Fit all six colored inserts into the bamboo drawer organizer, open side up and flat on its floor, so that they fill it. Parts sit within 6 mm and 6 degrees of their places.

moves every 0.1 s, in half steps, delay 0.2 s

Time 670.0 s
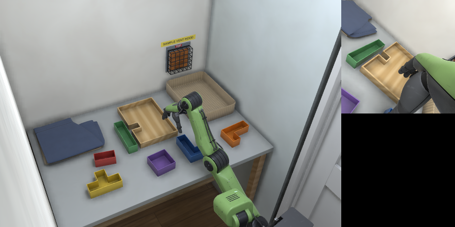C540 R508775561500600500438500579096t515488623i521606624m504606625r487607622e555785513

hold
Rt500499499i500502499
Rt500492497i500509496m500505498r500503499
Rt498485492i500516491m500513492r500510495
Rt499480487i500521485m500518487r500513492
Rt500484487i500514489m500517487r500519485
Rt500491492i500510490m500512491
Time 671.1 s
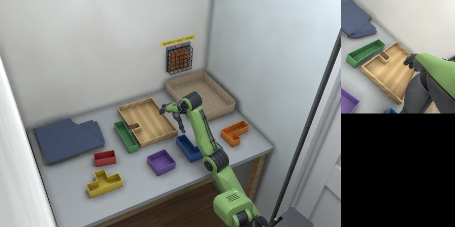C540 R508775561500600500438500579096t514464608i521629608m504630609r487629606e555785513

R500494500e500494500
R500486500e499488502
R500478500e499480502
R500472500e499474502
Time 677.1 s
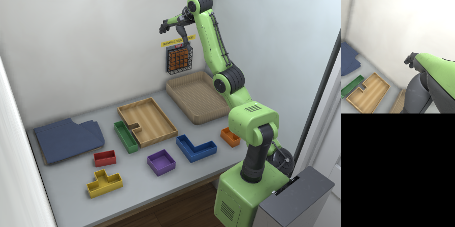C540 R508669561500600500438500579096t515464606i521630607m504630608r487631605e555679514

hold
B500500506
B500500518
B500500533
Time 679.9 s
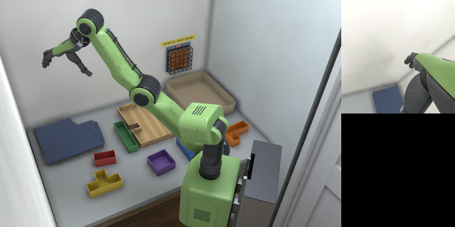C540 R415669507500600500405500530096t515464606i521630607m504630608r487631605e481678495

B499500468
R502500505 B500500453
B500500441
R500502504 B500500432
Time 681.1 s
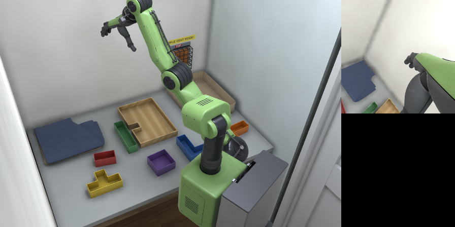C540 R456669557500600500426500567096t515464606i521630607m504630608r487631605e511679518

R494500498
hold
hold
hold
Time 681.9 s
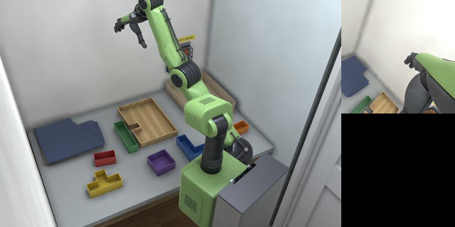C540 R465668563500600500431500572096t515464606i521630607m504630608r487631605e517678520

R495502530510500513500t500512510i500488510m500488510r500487510
R494508549514500518500i500487510m500488510r500487510
R497512557519502522500t500509506i500487509m500487509r500487509
R503518559520504525500t500506503i500487508m500487507r500488507
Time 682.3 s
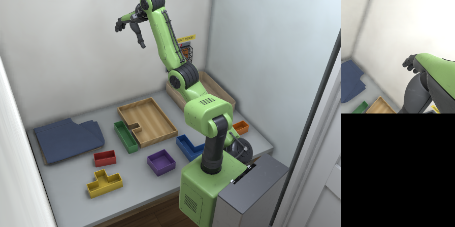C540 R464668567494600505431493572096t515472613i521621615m504622616r487621613e515682523

R509522555523506524500t500504502i500487507m500486505r500487505
R518530552523508524500t500504502i500485504m500487502r500488502
R525538551525510525500t500505503i500488502m500489501r500489501
R532546549525512525500t500508504i500490500m500487500r500487500
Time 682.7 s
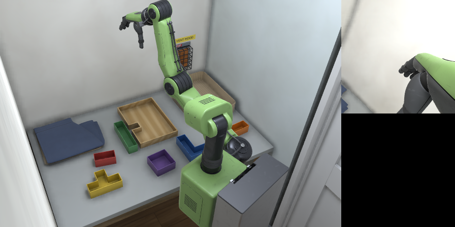C540 R464672579477595520437470571096t515480618i521605624m504605625r487605621e511698534

R539554548525514525500t500507504i500490500m500488501r500488500
R549562545525518525500t500511503i500496500m500495500r500495500
R555570541527520525500t500510502i500496500m500496500r500497500
R563578537527520524500t500510501m500498500
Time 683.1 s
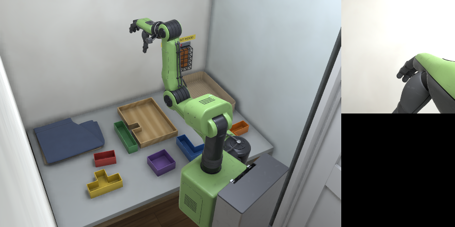C540 R470682590464584540451447569087t515488623i521590626m504589625r487590621e511722544

R567582532528520522500t500510501i500501500m500499500
R570582525528520522500t500511501i500495500m500497500
R570580519528518522500t500502500i500499500m500499500
R566574513530514518500t500502499m500501500
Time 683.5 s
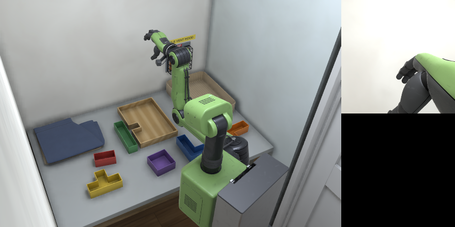C540 R483697598458567561472426562072t515501625i521589626m504588625r488588621e520751550

R561572509529508513500t500501499m500501500
R551568501528502511500t500505500i500497500m500499500
R543566495528494506500t500501500i500501500m500501500
R534568490525486501500i500501500m500501500
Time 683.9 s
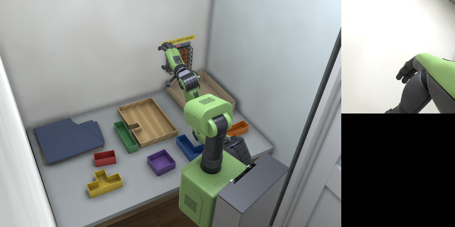C540 R496712601456547577486412546067t515506624i521587626m504587625r488588621e544777550

R525568486521478495500m500501500
R514572482517470489500
R504578478512464481500
R501582477505460476500
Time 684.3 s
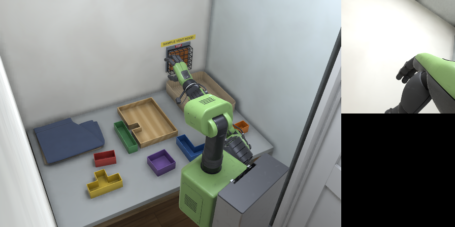C540 R503725599447534578482406528066t515506624i521587626m504588625r488588621e579786546

R501584475499456470500
R502588473494456466500
R505590472489456461500
R509592471485456456500
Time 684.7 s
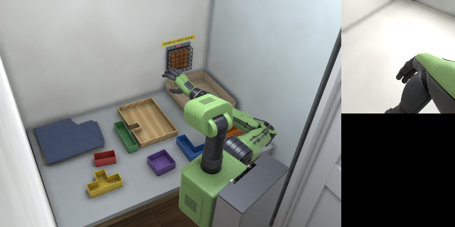C540 R502743594434542562459410517066t515506624i521587626m504588625r487588621e610771542

R515592467482456452500
R521592463481454450500
R529594460479454444500
R535594454476454441500
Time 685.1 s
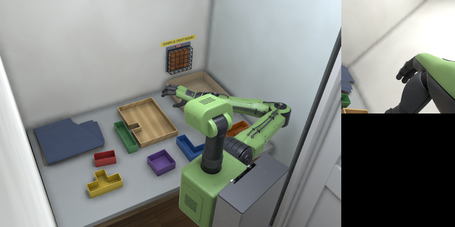C540 R505763586436568535430429507066t515506624i521587626m504588625r487588621e621743542

R540592447474452440500
R547586441474450440500
R550580438473450442500
R550568438473452449500
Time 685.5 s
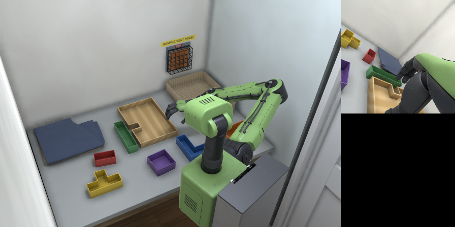C540 R514784575462593503408463488066t515506624i521587626m504588625r487588621e611716547

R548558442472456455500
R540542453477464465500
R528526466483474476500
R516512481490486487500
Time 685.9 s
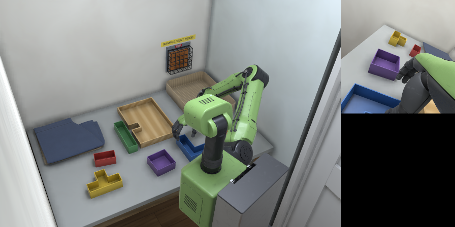C540 R525798561500598478408491461066t515506624i521587626m504588625r488588621e590704553

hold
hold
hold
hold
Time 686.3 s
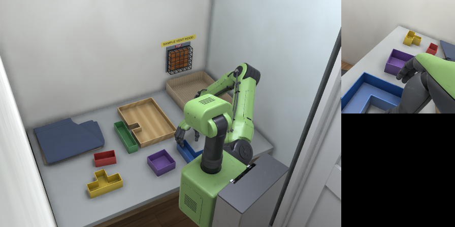C540 R529800558509596473412495453066t515506624i521587626m504588625r487588621e582703556

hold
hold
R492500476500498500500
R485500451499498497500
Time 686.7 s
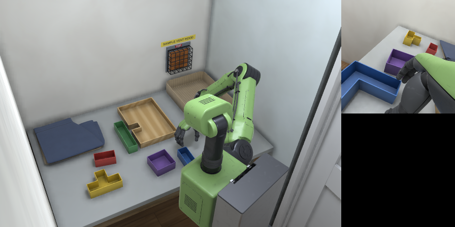C540 R529800558509596473412495454066t515506624i521587626m504588625r487588621e582703556

R478500425499498497500
R479498410499498497500
R487498418499498497500
R494500438499498497500
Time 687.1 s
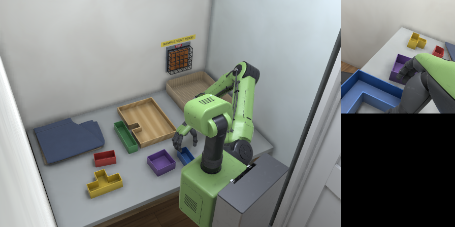C540 R526800546511595472412496452066t515506624i521587626m504588625r487588621e580701555

R498500467
R499500487
R501500498500500500500
R500500500
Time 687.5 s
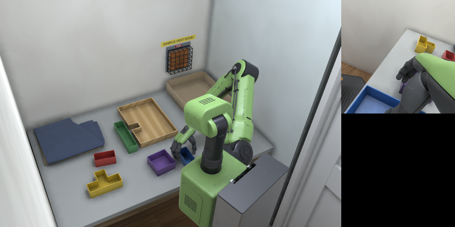C540 R524800536513595472413498451066t515506624i521587626m504588625r487588621e579698554

B500500499
B500500492
B500500483
B500500480
hold
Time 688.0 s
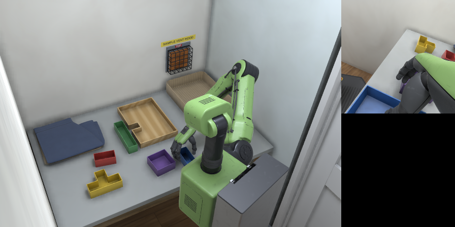C540 R525800536513595472412498452066t515506624i521587626m504588625r487588621e579698554

hold
hold
R499520497508500501500 B500500500
R502540494514502503500
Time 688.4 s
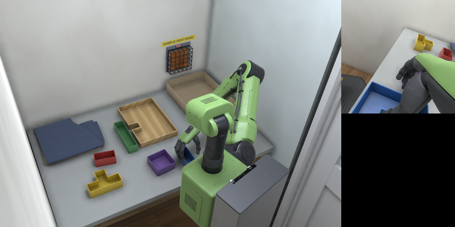C540 R529800536512595472411498455066t515506624i521587626m504588625r487588621e584698552

R504544495516502504500
R503534497512502502500
R501518498508500501500
R501506498
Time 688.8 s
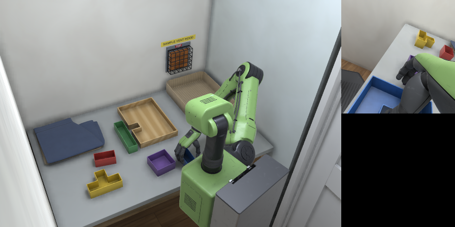C540 R529806536510597477410499456066t515506624i521587626m504588625r487588621e584700554

R500500500
Rt500505500i500496500m500496500r500495500
Rm500495500
Rt500505500i500496500m500495500r500495500
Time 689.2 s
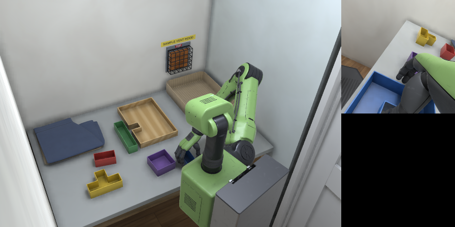C540 R529809536510598482410501456066t515506624i521587626m504588625r488588621e583701554

Rt500505500i500495500m500495500r500495500
Ri500495500m500495500r500495500
Rt500504500i500495500m500495500r500495500
Rt500504500i500495500m500495500r500495500
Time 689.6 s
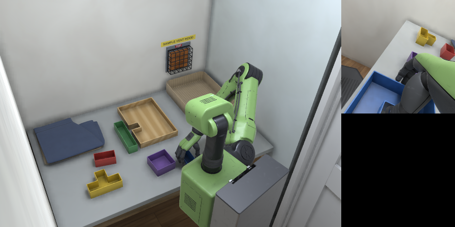C540 R529809536510598482410501456053t515513624i521581626m504581625r488581621e583701554

Rt500504500i500495500m500495500r500495500
Rt500499500i500495500m500499500r500495500
Rt500508499i500496499m500498499r500499500
Rt501525495i500489497m500495498r500498500
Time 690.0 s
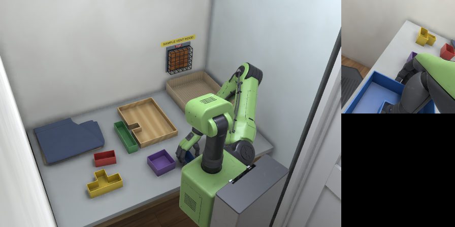C540 R529809536510598482410501456046t515514624i521576626m504576626r488576621e583701554

Rt503540488i500481495m500490497r500496499
R500498500498500499500t503541487i500478495m500489497r500495499
R497482501492500499500t503541486i499476494m500486496r501494499
R495462502486498497500
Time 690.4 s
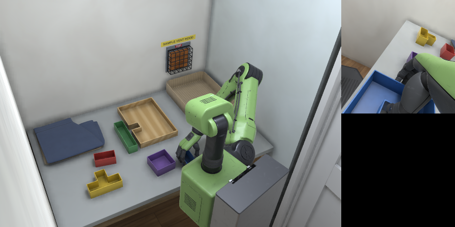C540 R529809536510598482410501456043t516517624i521575625m504575625r487575622e583701554

R492438503482498495500
R493424502479496494500
R497428501482496495500
R499444502487498495500
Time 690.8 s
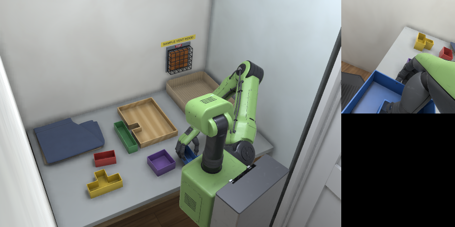C540 R528800536512595472411498455043t516517624i520575625m503575625r488575621e583698553

R500468500
R500490500
hold
hold
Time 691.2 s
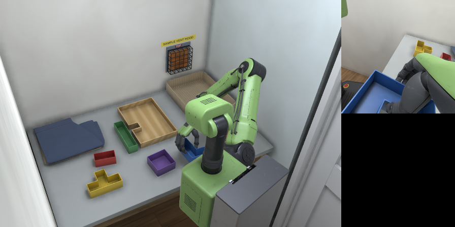C540 R528790536515593465411497454043t516517624i520575625m503575625r488575621e584693549

Rt501541486m501487497 B500500503
B500500511
B500500524
B500500538
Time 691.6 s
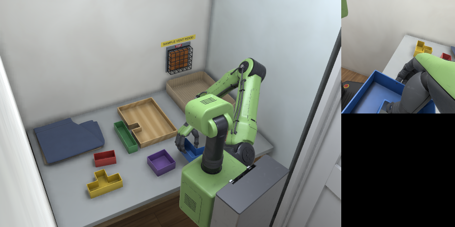C540 R528790536515592465411497454043t516517624i520575625m503575625r488575621e584693549

B500500551
B500500561
R501498498 B500500569
B500500574
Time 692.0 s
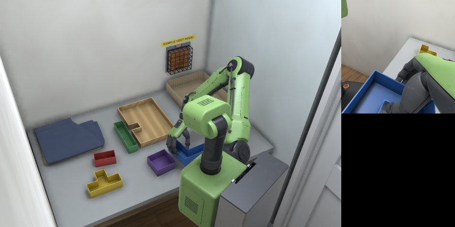C540 R516790533519593467418497443043t516517624i520575625m504575625r488575621e573693552

B500500578
B500500580
B500500580
B500500577
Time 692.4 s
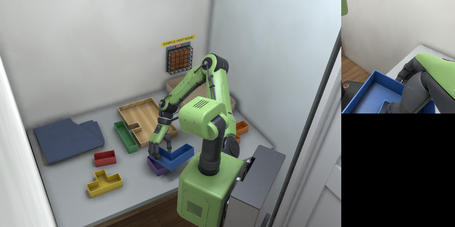C540 R496790525526593472432497427043t516517624i520575625m504575625r488575621e548692556

B500500572
B500500564
Rt500541486r500494499 B500500555
B500500544
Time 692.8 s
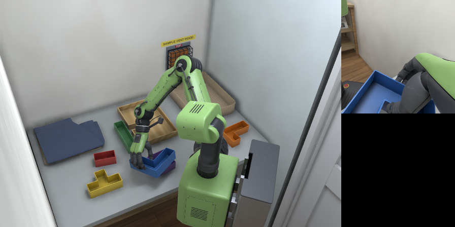C540 R478790512531593478449497414043t516517624i520575625m504575625r488575621e521692553

B500500532
B500500518
hold
hold
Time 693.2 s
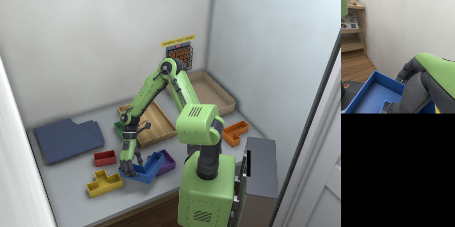C540 R470790503534593482460497409043t515517624i520575625m504575625r487575622e506692549

R500500500
hold
hold
R475492514500516506500
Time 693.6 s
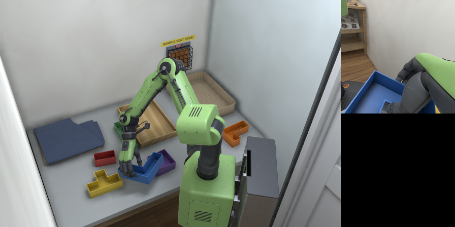C540 R470790503533593482460497408043t515517624i520575625m504575625r487575622e505692549

R448484529499534513500
R424476548497552518500
R412474560494564521500
R403472572491574524500
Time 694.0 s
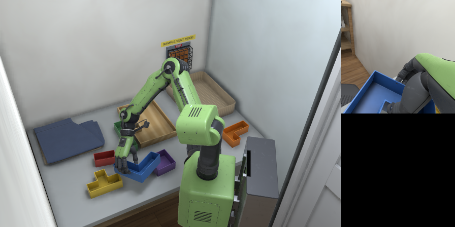C540 R463788507525594477446494416043t515517624i520575625m504575625r487575622e509694551

R408472578488576525500
R415472581485576527500
R422474584484576526500
R432478585483576528500
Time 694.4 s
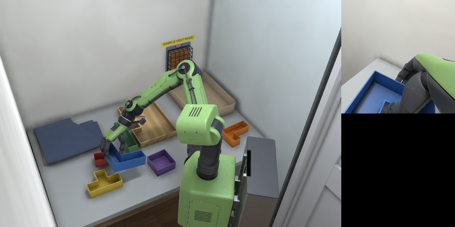C540 R442782521494593465414477454043t515517624i520575625m504575625r487575622e523703560

R444480588483576528500
R456484590485576528500
R471486592487576527500
R485488593491576524500
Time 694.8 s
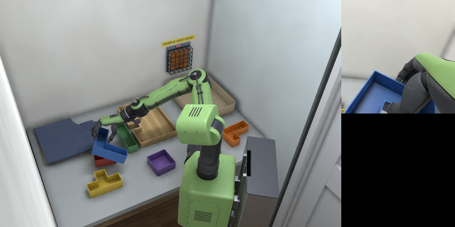C540 R428777539457584467410457508043t515517624i520575625m504575625r487575622e535718565

R500488594491576522500
R514490598492576521500
R526494598492576516500
R540500601491576512500
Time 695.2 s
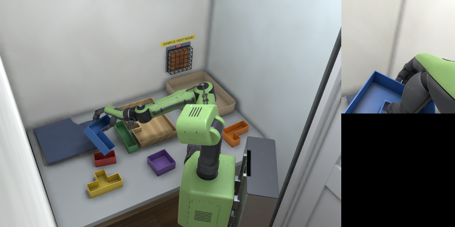C540 R424774560432573492436446554043t515517624i520575625m504575625r487575622e543735567

R550504603491578507500
R559510602488580504500
R563514604483580500500
R563518604478580496500
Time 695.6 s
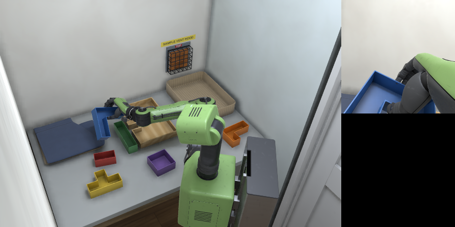C540 R433775583431568525478448583043t515517624i520575625m504575625r487575622e545754564

R566520605473578492500
R568522606469574490500
R572522607467572491500
R572520601466566493500
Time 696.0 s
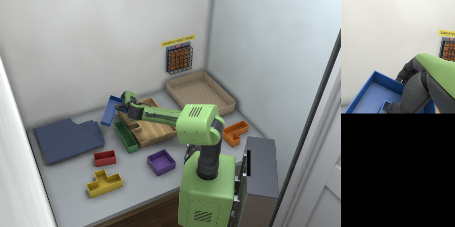C540 R444779602450575544520461590043t514517624i520575625m504575625r487575622e536772558

R575518594466560493500
R580518587465554495500
R582518575467550498500
R582520560470544499500
